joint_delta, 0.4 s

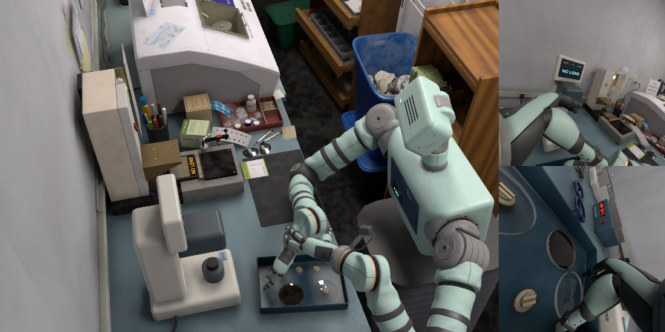R joints 59 14 -49 107 53 -111 53, 484 52 18, 31 -24 -92, 66 75 2, 56, tips 14 -7 104, 13 85 105, 6 36 62. L joints 45 62 3 131 108 -71 98, 416 128 300, -7 -90 -44, -99 13 -10, 81, tips 13 10 103, 18 -89 104, 3 -89 105. Torso joints 229. Camera 686 897 1387, -12 -68 -73, -98 20 -3

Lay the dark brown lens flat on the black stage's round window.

R509496512506519476507499t499500500i500500500m500500501
